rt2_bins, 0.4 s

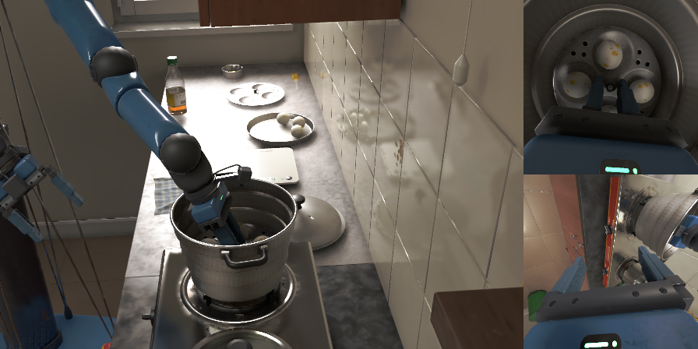R 515 -182 279, 54 29 -79, 42 72 55, 94. L 775 35 194, 37 21 -91, 48 -88 0, 26. Base. Camera 1431 -714 928, -53 68 -50, 80 60 -3

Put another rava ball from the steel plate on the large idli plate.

0 128 128 128 128 128 128 0 128 128 154 129 127 135 183 128 128 128
